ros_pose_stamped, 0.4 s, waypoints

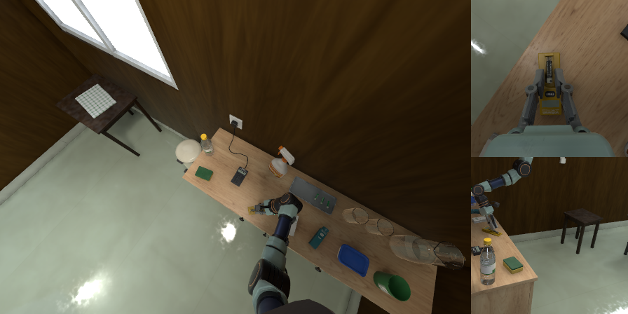R 262 -145 848, 8 49 -87, 99 -15 1, 17. Base. Camera 254 -15 1746, 35 -10 -93, -28 -96 0
pose: {position: {x: 0.2622, y: -0.1446, z: 0.8476}, orientation: {x: -0.731, y: -0.632, z: -0.196, w: 0.166}}
gripper: {position: 0.0172}
base: {forward: 0.0000, left: 0.0000, turn_left: 0.000}

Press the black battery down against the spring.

pose: {position: {x: 0.2623, y: -0.1445, z: 0.8476}, orientation: {x: -0.728, y: -0.635, z: -0.196, w: 0.167}}
gripper: {position: 0.0011}
base: {forward: 0.0002, left: 0.0002, turn_left: 0.000}
